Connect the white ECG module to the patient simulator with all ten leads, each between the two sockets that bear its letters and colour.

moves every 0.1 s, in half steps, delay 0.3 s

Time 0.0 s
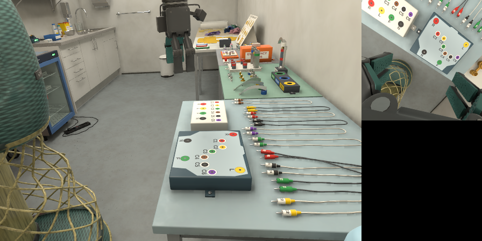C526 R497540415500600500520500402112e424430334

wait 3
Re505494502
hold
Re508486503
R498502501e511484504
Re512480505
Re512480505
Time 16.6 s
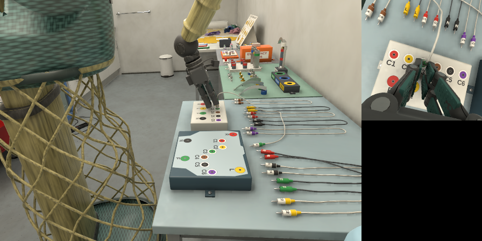C526 R524589471536593497491501400011e548437420

R501520502
R501500502499500503500
hold
hold
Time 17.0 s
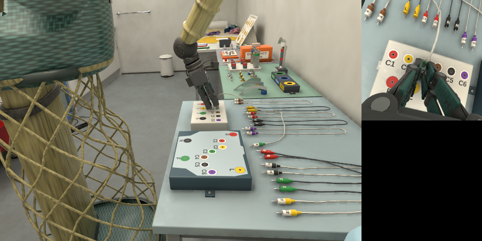C526 R524590471538593497490500400011e548439420

hold
hold
hold
R499498503501500502510
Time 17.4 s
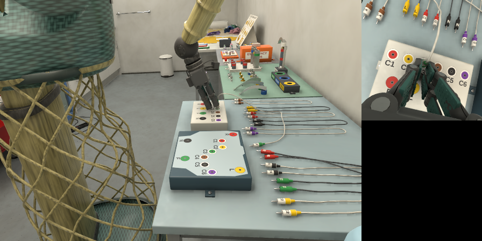C526 R524590471536593496490500400011e548438420

R499498503501500502508
hold
hold
R500492500501498502500
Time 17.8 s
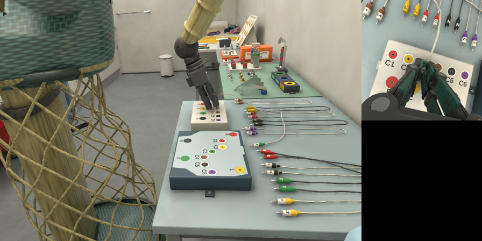C526 R524590471535593496490500400016e548437420

R499478498501498506500
R501460497498498514500
R501442497496496524500
R504428498494496529500
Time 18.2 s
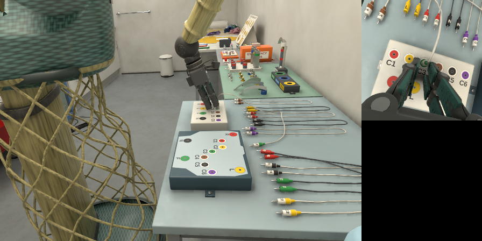C526 R524588471534594497491500400019e547435418

R506420499492496533500e461392488
R509424496490496534500e473430453
R514436484491494536500e484464423
R523452466492492538500e491484418
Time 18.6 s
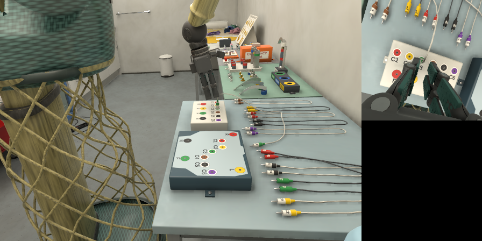C526 R524575471517598495494496400019e541414415

R534468452494492538500
R539486443498494537500
R544500431499494538500e509566378
R549508422499492538500e507574392
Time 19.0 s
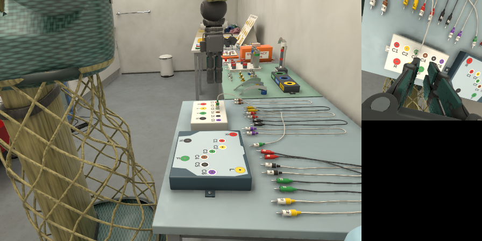C526 R529562465492599489501489401019e539410397

R550512420498494537500e503572411
R550512424500494536500e502568432
R551512426500494536500e502566445
R551512423500496536500e504566458
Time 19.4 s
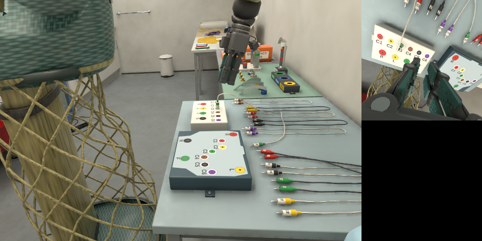C526 R539562450465593487510490401019e540424373

R551514423500496536500e506560477
R550520429500496536500e511560495
R542528437498496537500e514568506
R536538447497496535500e520578522
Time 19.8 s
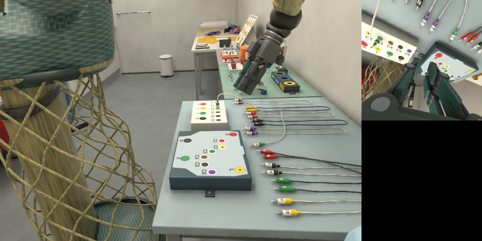C526 R550565433442580486515494401019e540438363

R530554456495494536500e524592540
R522566467494494534500
R510576479494494529500
R502576490494494528500
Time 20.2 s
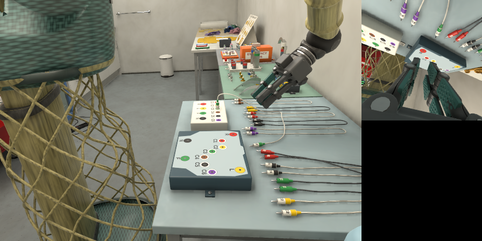C526 R559572419422561484519499402019e544455367

R497564499495494521500e510590551
R496550502495496513500
R497532499497496508500
R497516499497498504500
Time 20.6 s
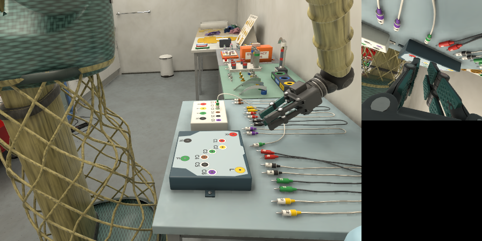C526 R561587415411541480522501403019e547476379

R499506503
hold
hold
hold
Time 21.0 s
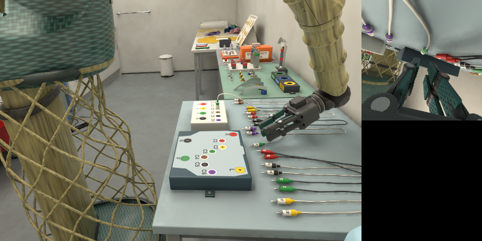C526 R561593414409536478524500403019e547482382

R488508499500502500500
R479518502500506500500
R479526502500506500500
R487528502500504500500
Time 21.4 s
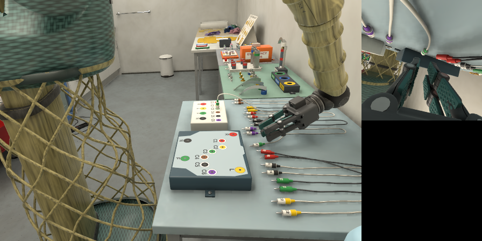C526 R561593415409536478524500403019e547482382

R494522501
R498510501500502500500
hold
hold
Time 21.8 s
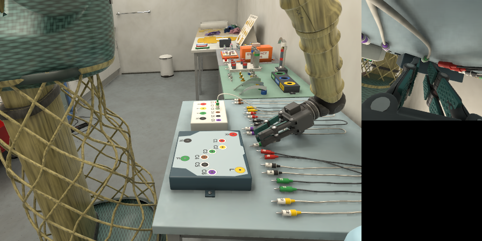C526 R557599415409536481520500402019e547486382

R500502500500500500481
hold
hold
hold
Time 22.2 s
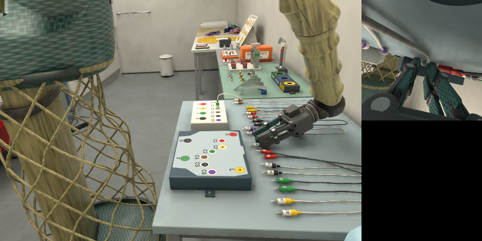C526 R557600415408535482520500402019e547486382

R498492501
R498476501501500497500
R498454501503498492500e499448471
R496434500505494482500e498418454
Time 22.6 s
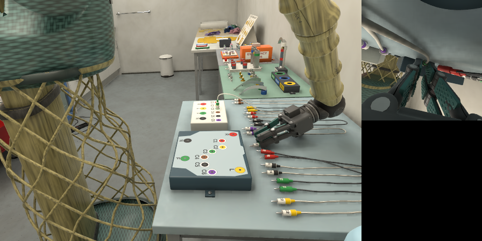C526 R557600415408535481520500402011e547486382

R492424497506494472500e493396441
R490418498509494469500e484384436
R489414496510492466500e475386432
R489416496510492466500e467388434
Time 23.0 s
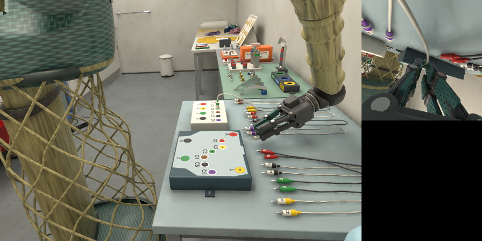C526 R556589415413545480523500403011e546469373

R483426493510492466500e460400433
R481432489512492465500e455410431
R472444485512492465500e449424427
R465456479513492467500e442434424
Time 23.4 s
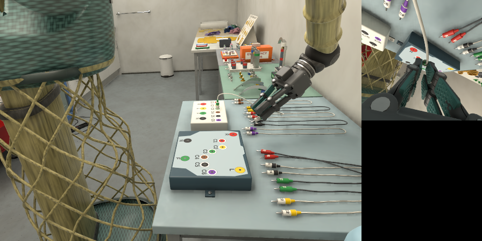C526 R554571414429567479529501404011e539445358

R458468474513492467500e439450421
R452476470513492467500e432460416
R446486467514490469500e426470414
R439496463514490469500e422486409
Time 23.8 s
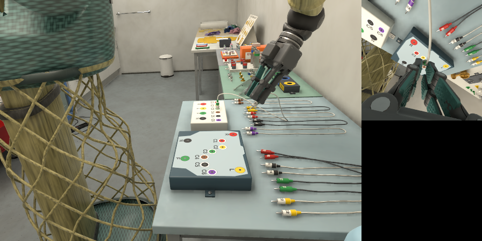C526 R547560410451585483535501406011e526430341

R437502462515492468500e413498405
R437506462515492468500e405510402
R438512464515492468500e397530399
R439522467515492468500e393552401
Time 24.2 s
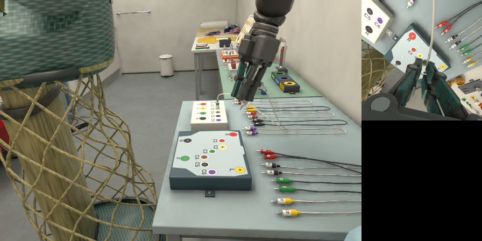C526 R535558402475596490542501409011e509426321

R445536474515490468500e393574405
R452550479515490468500e396586415
R460562486516492470500e411586437
R467568496517492471500e422586451
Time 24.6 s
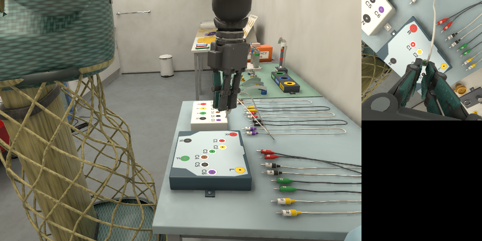C526 R521562395500600501548501412011e486437299

R476564501514494475500
R482556500513496480500
R488540499509496487500
R494524501505496491500
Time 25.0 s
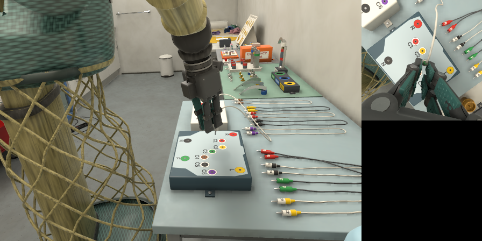C526 R513575393521597514553501415011e469455288

R496512502
hold
hold
hold
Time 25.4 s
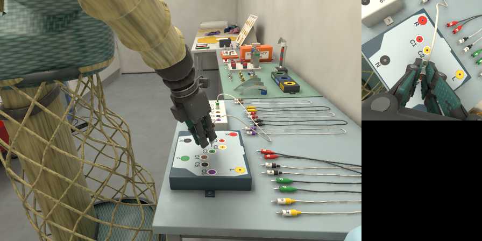C526 R511583393529593520555501417011e465461286

R502502499
R504506498
R504508498
R500510500
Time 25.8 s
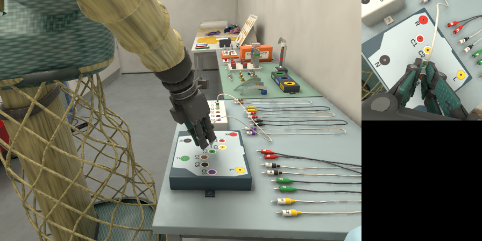C526 R510583392529593520555501417011e465461286

R498510501
R501510502
R501510502
R498510501
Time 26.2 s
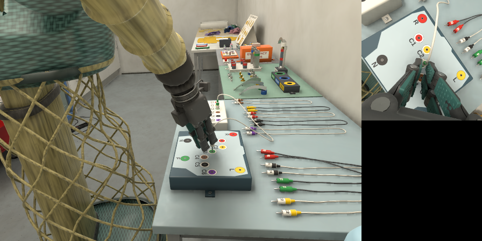C526 R511585392529593520556500417011e467461287

R497512499
R499514498
R499514498
R499516498
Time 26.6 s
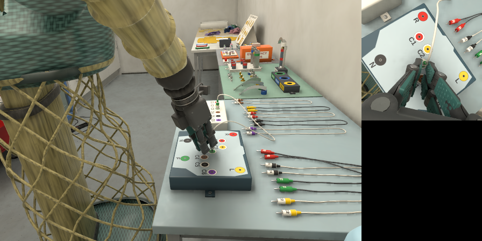C526 R511587392530593520555500417011e469461288

R499518498
R501520497
R501520497
R499520498
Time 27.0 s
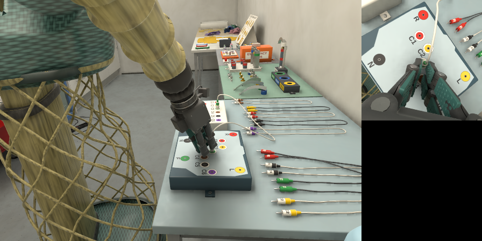C526 R511589392531593521556500417011e470462288

R499520498
R500500500501500502500
hold
R500500500498500501500
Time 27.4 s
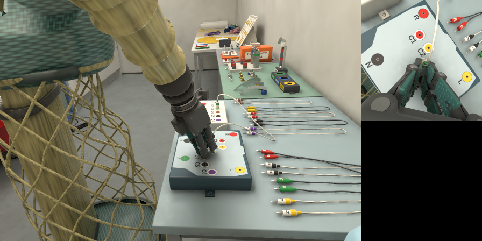C526 R511590392531593521556500417011e470462288

hold
hold
hold
R499500498498500501510
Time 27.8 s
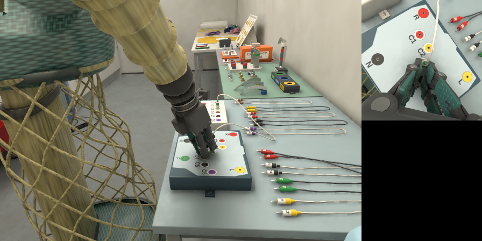C526 R511590392530593521556501417011e471462288

R499500498498500501508
hold
hold
R502494499498502501500
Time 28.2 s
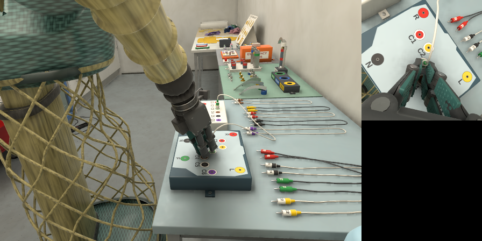C526 R511590392530593520556500417014e471462289

R506480499497504504500
R513458500495504509500e493482499
R523434502493506512500e496470500
R530420503488508517500e514452506
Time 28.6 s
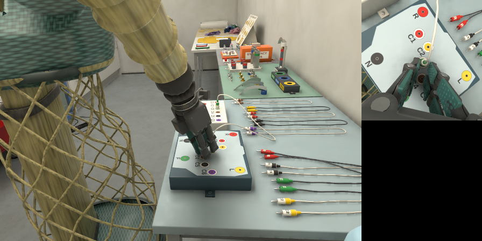C526 R511589391529594519555500416019e470461288

R536412505486510522500e545428527
R542418513486512527500e570416543
R545440524486512529500e598418563
R545464533487512533500
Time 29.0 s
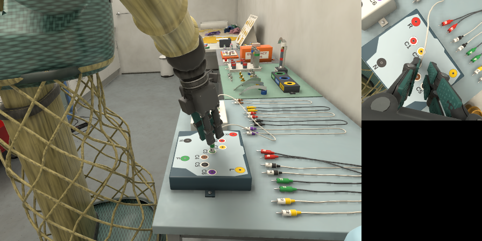C526 R516574392520597512550501414019e473451290

R547482541488514535500
R546494544490514534500
R544500548490512534500
R544504548492512533500
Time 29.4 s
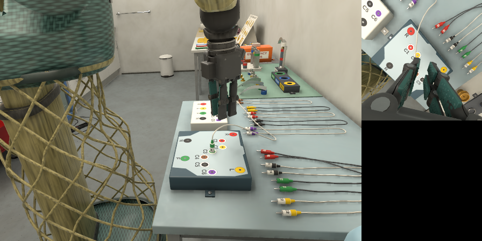C526 R526563397498600502542503409019e496434307

R545506547492514533500
R545508547491514531500
R546508549491512531500
R546508549492512533500
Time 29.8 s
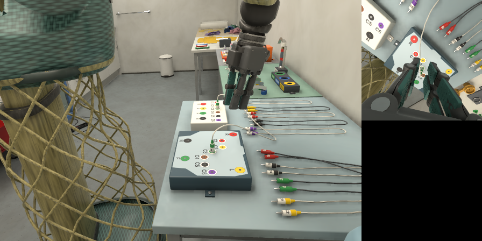C526 R536563407472596496532505405019e517431327

R545508547492514533500
R543510546491514531500
R542516544491512531500e549556572
R540524540494512532500
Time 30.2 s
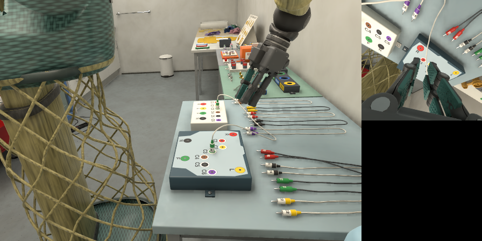C526 R546565417448585494521505402019e532437346

R536532536494514534500
R531540531494514532500
R524552526494512532500
R516562519496512533500
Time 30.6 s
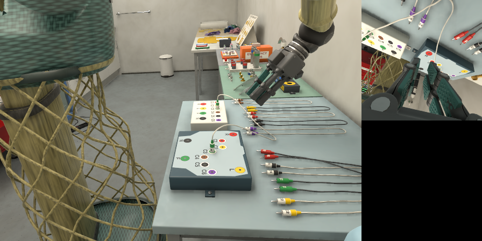C526 R556569426428569495510503401019e542451362

R507570510499512530500e509604540
R502568504499510525500e502600532
R497560499498508519500
R497544499500506513500
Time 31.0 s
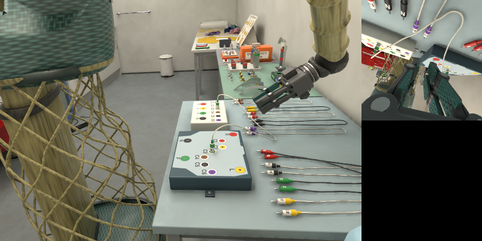C526 R561581431413549501500501400019e546472375

R498526501499504507500
R497514499499502503500
hold
hold
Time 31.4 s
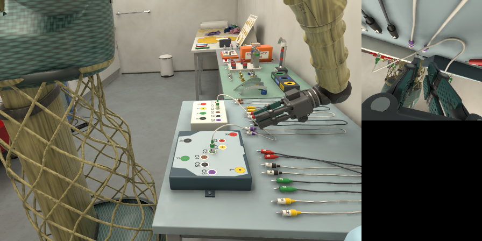C526 R561593431407536506494500400019e546486380

hold
R489508505500502500500
R479516508500504500500
R479524508500504500500
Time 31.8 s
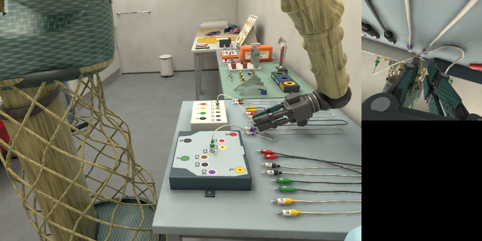C526 R561594431407536506493500400019e546486380

R487528506500504500500
R495520503
R498510501
hold
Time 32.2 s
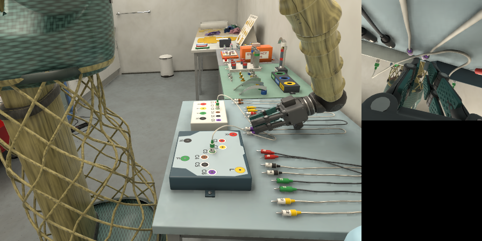C526 R557598433407535508491500400019e546489380

hold
hold
R498502501500500500490
R498502501500500500490
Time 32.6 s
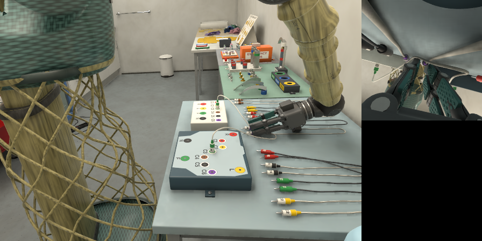C526 R557600433407535509490500400019e546490380

R498502501500500500491
R498502501500500500494
R498502501499500498494
R498502501499500498494
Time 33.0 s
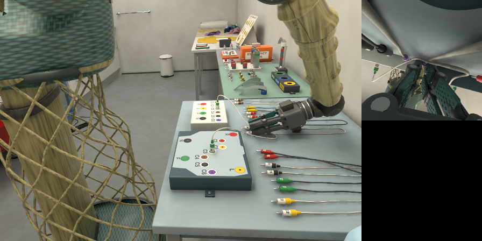C526 R557600433407535509490500400012e546490380

hold
hold
R498492501
R498478501e499486485
R498456501501498493500
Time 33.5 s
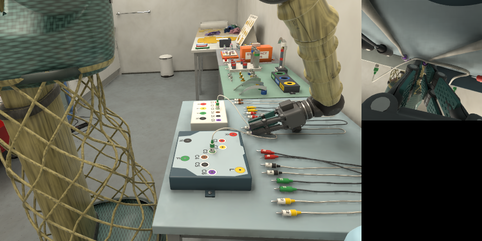C526 R557600433407536509490500400011e546489380

R495438498502496481500
R491426500502494472500
R491420500502494468500e489390441
R490418498504496467500
